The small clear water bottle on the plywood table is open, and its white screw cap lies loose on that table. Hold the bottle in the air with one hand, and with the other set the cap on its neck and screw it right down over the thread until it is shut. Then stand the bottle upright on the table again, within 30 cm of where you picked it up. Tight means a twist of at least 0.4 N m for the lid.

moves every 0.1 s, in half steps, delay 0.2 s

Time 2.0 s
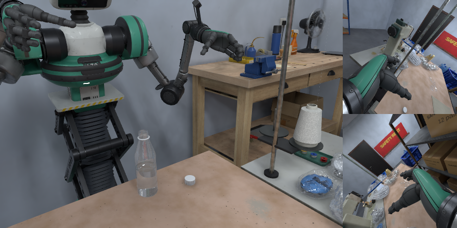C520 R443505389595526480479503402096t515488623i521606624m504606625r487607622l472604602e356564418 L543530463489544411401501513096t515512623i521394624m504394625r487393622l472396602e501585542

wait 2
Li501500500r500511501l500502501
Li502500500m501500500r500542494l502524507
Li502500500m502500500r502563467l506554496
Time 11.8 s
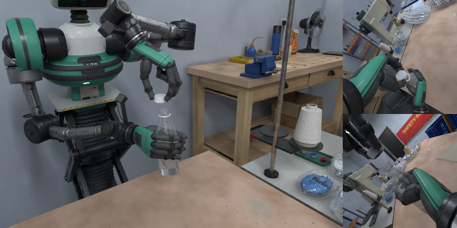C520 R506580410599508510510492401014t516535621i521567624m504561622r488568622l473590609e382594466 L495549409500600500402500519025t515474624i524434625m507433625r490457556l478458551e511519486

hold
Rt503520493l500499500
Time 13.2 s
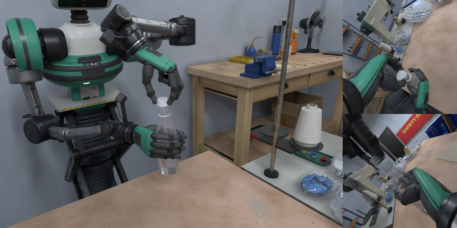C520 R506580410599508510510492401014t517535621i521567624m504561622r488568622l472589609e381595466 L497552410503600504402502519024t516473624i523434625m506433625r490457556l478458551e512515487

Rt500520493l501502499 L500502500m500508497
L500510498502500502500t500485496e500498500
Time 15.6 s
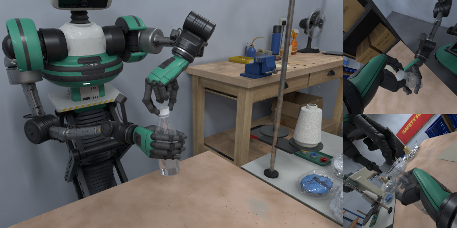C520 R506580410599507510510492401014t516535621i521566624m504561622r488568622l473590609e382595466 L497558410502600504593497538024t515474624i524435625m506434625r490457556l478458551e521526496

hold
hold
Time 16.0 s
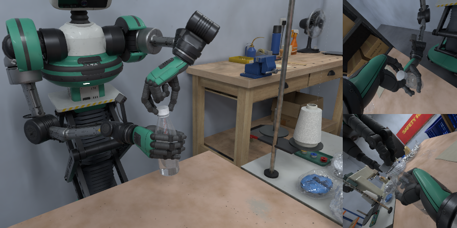C520 R506580410599507510510492401014t516535621i521566624m504561622r488568622l473590609e381595466 L497558410501600505598498521024t515474624i523434625m506433625r490457556l478458551e516525490

L500498500t499500500i500501500m500501500e500492500
Rt502519493i500491498l499502500 Lt500501500i500499500m500499500
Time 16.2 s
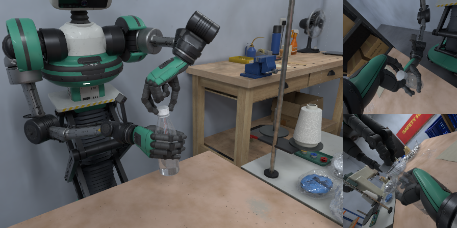C520 R506580411599507510510492401014t516535621i521566624m504561622r488568622l473590609e381595466 L497558410501600505598498521024t515474624i523434625m506433625r490457556l478458551e516525490

Lt500501500i500498500m500498500
Lt500501500i500497500m500497500
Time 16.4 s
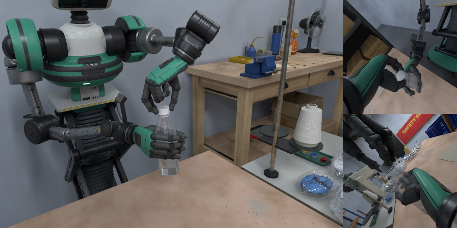C520 R506580410599507510510492401014t516535621i521566624m504561622r488568622l473590609e381595466 L497557410501600505598498521027t515475624i524434626m506433625r490457556l478458551e516525490

Rt503519494l500499500 Lt500502500i500497500m500497500
Lt500505500i500494500m500495500r500501504l501502502
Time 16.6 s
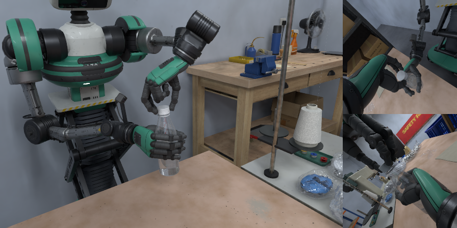C520 R506580411599508510510492401013t516535621i521566623m504561622r488568622l472592608e381595466 L497558410501600505598498521030t515477624i524432625m506431625r490457556l478458551e516524490

Ri499491499l500498501 Lt500506500l500501503
Rt503523490i499486496l500495501 Lt500503500m500497500r500502507l501502506
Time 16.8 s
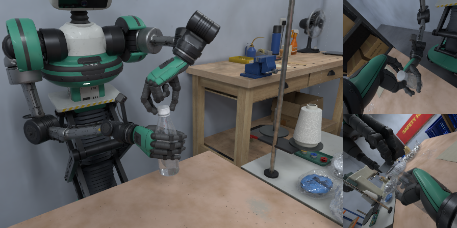C520 R506580411599508510510492401014t516535621i521567623m504561622r488568622l472591608e381595466 L497558410501600505598498521034t515479624i524429626m506429625r490458557l478459551e516524490

Rt504522492i499487497l501498501 L500500500498488498500t499500500l500501504
L500500500499462496500t500499500r500500503l500500502
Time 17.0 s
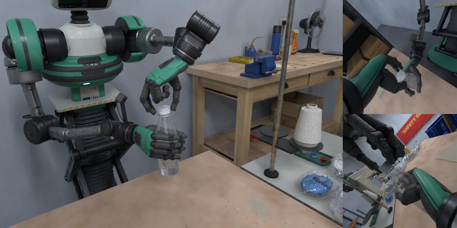C520 R506580411599508510510492401014t516535621i521567624m504561622r488568622l472590609e381595466 L497558410501600505598498521040t515482624i524426626m506427625r490458559l478460554e516524490

L500498500499436496500r500500502l500500502
Rl500501500 L500498500499414496500r500500502
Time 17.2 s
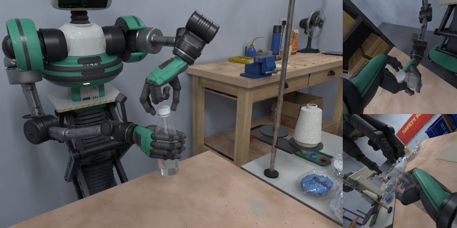C520 R506580410599508510510492401013t517535621i521565623m504561622r488568622l472590609e381595466 L497558410502600505594496533040t515481624i524426626m506426625r490459563l478460557e518525493

L502500500497402495500e545488569
L500500500497398495500r500500501l501500501
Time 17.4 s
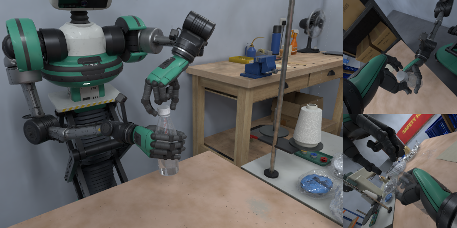C520 R506580410599508510510492401013t517535621i521565623m504561622r488568622l472590609e381595465 L497558410502600505585495553040t515481624i524426626m506426625r490459564l478460558e521525496

L500498500497398495500r500500501
Rt502521492i499489498l501501500 L498500500497398495500
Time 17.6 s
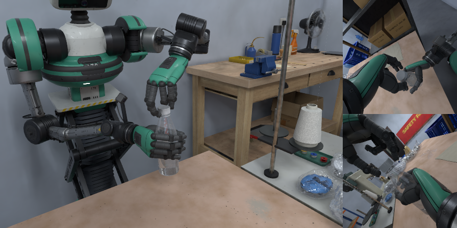C520 R506580411599508510510492401013t517535621i521565623m504561622r488568622l472591609e381595466 L497558410502600506559494580040t515481624i524426626m506426625r490459565l478461558e526524504

L498498500495398493500l500500501
L500498500497396493500e489466483
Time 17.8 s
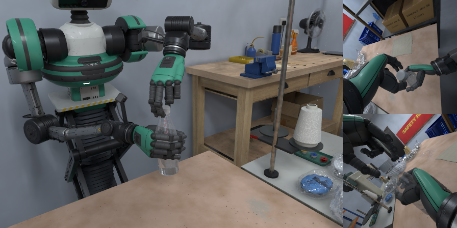C520 R506580411599508510510492401013t517535621i521565623m504561622r488568622l472591609e381595466 L497558410501600506525494597040t515481624i524426626m506426625r490459566l479461559e528522509

L500498500497396493500
L500498500497398493500
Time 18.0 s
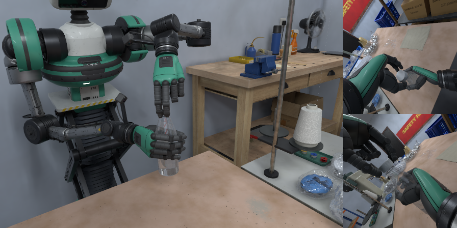C520 R506580411599508510510492401013t516535621i520566623m504561622r488568622l473591608e381595466 L497558410501600505478495597040t515481624i524426626m506426625r490459566l479461560e528517508

L498498500499398494500e456476436
L498498500500396492500
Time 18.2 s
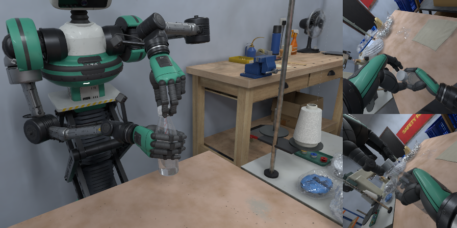C520 R506580411599508510510492401013t516535621i520566623m504561622r488568622l473592608e381595466 L497558410500600504444497583040t515481624i524426626m506426625r490459566l479461560e525515503

L498496500500406492500
L496498501501422494500e446486444
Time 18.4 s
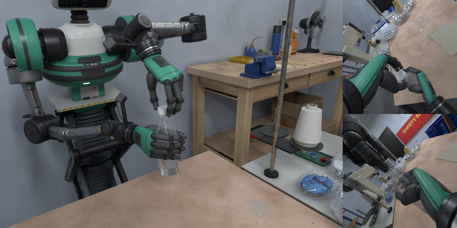C520 R506580411599508510510492401013t516535621i520566623m504561622r488568622l473592608e381595466 L497558410500600504417498555040t515481624i524426626m506426625r490459566l479461560e519512496

L498500502501448496500e459476463
L500498502501476496500
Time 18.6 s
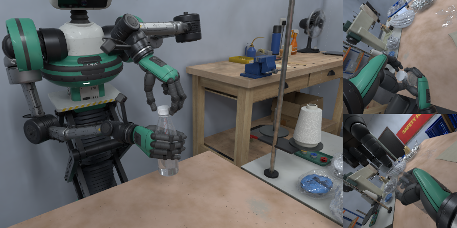C520 R506580410599508510510492401013t516535621i520566623m504561622r488568622l473592608e381595466 L497558410501600504404500529040t515481624i524426626m506426625r490459566l479461560e514511490

L500498502
L500498502502500500500
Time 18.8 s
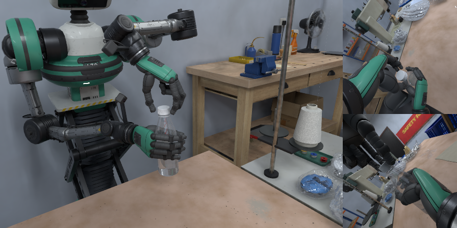C520 R506580410599508510510492401013t516535621i520566623m504561622r488568622l473592608e381595466 L497558410502600504402501519040t515481624i524426626m506426625r490459566l479461560e511510488

Ri500489498l499500500
L500500502500500500500t500499500i500501500m500501500
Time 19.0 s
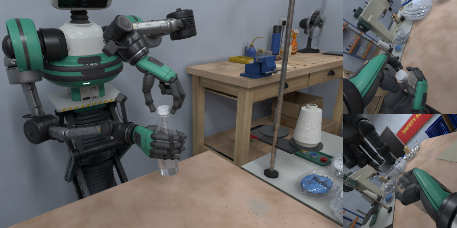C520 R506580411599508510510492401013t516535621i520566623m504561622r488568622l473592608e381595466 L497558410501600504402501518040t515481624i524426626m506426625r490459566l479461560e511509487

Lt500491499i500505499m500504499r500500499l500500499e500492502
L499502504t500498500i500503500m500502500r500501500l500501500
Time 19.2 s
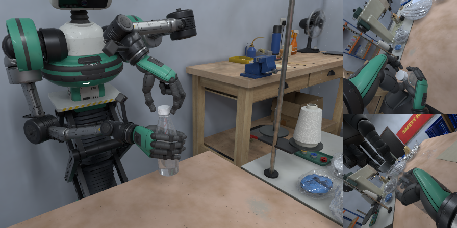C520 R506580411599508510510492401013t516536621i521566623m504561622r488568622l472591608e381595466 L497558410501600504402501518039t515481624i524426626m506426625r490459566l479461560e511510487

Lt500496500i500505500m500505500
Lt500498500
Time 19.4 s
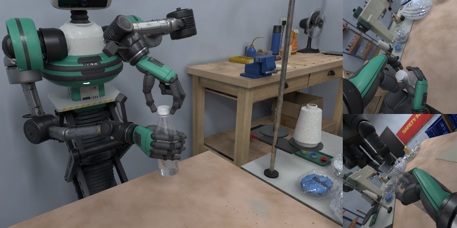C520 R506580410599508510510492401013t516536621i521566623m504561622r488568622l472592608e381595466 L497558410502600504402501518033t515477624i524429625m506428625r490460566l478461559e511509488

Lt500497500i500505500m500505500l501500500
L500498500t500497500i501500500m500505500r500499500
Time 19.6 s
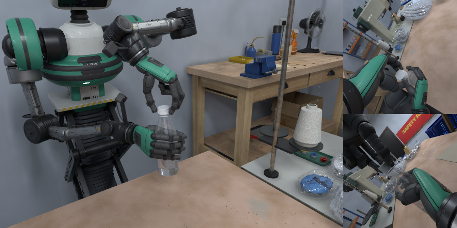C520 R506580411599508510510492401013t516536621i521566623m504561622r488568622l472592608e381594466 L497558410502600504402501518030t515476624i524431625m506430625r490460566l478462560e511509488

Lt500495499i500503499m500503499
Lt502479494i498511497m500509496r500499498l500499498
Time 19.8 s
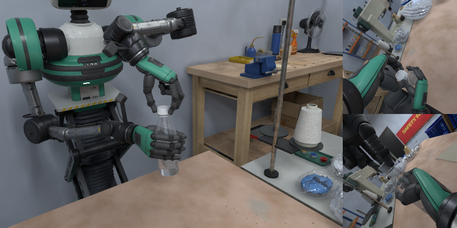C520 R506580410599508510510492401013t516536621i521566623m504561622r488568622l472592608e381594466 L497558410501600504402501518028t515476624i524432626m506432625r490460566l479461560e511509488

Lt503471490i498515496m500513494r500500497
L500498500500512500500i498513496r500500497l501500497
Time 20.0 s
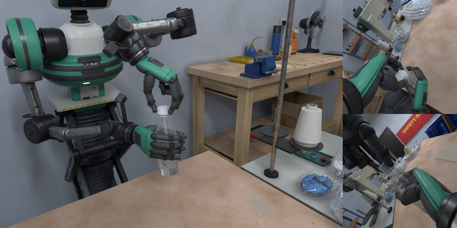C520 R506580410599508510510492401013t516536621i521566623m504561622r488568622l472592608e381594466 L497558410501600504402501518026t515475624i524433625m506433625r490460566l479461560e511509488

L500500500500536502500t503472490i498514496m499514495r500500497l501500497
L500500502501562504500r500500497e540496543
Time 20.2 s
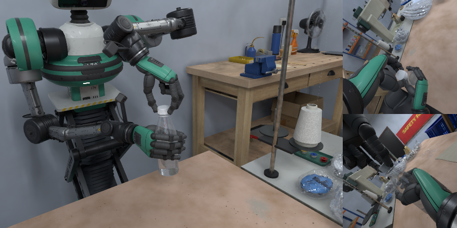C520 R506580411599508510510492401013t516536621i521566623m504561622r488568622l472592608e381594466 L497558410502600504402501519024t515473624i524434625m506433625r490460564l479461558e511509488

Rt504523491i499487497l501495502 L499500504501582504500r500500497l500500498
Rt504522492i499488498l501498501 L500500502501594504500t502471489i498516495m500514494r500500497l500500498e552506566
